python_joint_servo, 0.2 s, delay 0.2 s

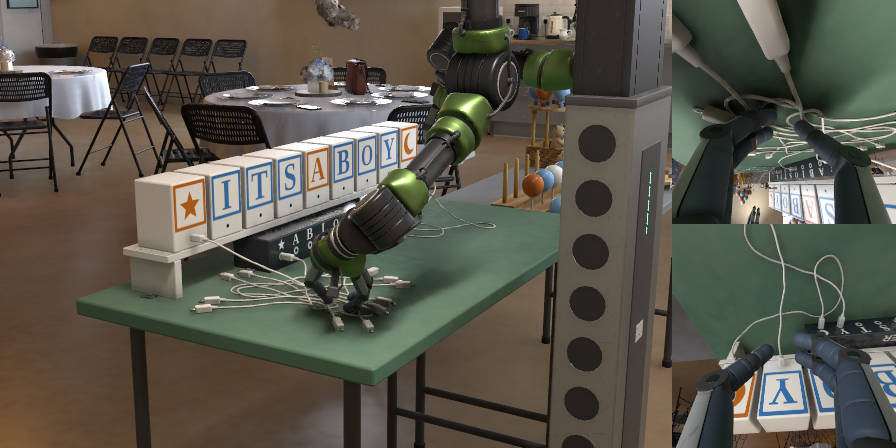R joints 2 -21 120 -39 -84 -88, 381 -299 992, 26 1 -97, 0 100 1, 22, tips 0 -20 146, 12 19 146, -12 19 147. L joints 84 -16 79 58 -78 109, 236 358 823, 29 -50 -82, 92 37 10, 20, tips 0 20 146, 12 -16 145, -12 -19 146. Torso joints 813. Base. Camera -579 1659 1328, 52 -82 -24, -85 -53 -1
right.servo_j([0.035, -0.373, 2.103, -0.687, -1.470, -1.533])
right.gripper.move(0.022)
right.move_thumb(0.000, -0.020, 0.146)
right.move_index(0.012, 0.019, 0.146)
right.move_middle(-0.012, 0.019, 0.147)
left.servo_j([1.458, -0.276, 1.387, 1.008, -1.368, 1.905])
left.gripper.move(0.020)
left.move_thumb(0.000, 0.020, 0.146)
left.move_index(0.012, -0.016, 0.145)
left.move_middle(-0.012, -0.019, 0.146)
torso.move(0.813)
base.move(0.000, 0.000, 0.000)

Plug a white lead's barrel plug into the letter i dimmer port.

right.servo_j([0.035, -0.373, 2.104, -0.687, -1.471, -1.533])
right.gripper.move(0.021)
left.servo_j([1.628, -0.265, 1.377, 0.943, -1.495, 1.819])
left.gripper.move(0.023)
left.move_index(0.012, -0.020, 0.147)
left.move_middle(-0.012, -0.019, 0.147)
